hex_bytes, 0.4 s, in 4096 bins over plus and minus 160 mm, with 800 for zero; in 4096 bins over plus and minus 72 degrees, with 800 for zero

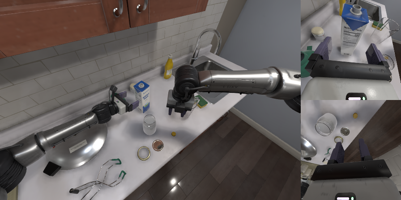R 114 407 274, 0 100 -1, 98 0 -20, 42. L -113 483 408, 65 25 72, 74 -1 -67, 94. Base. Head -15 50. Camera 664, 0 77 64, 100 0 0

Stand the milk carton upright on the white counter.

8008008008008008008E28F780365E800800800000800800800800800
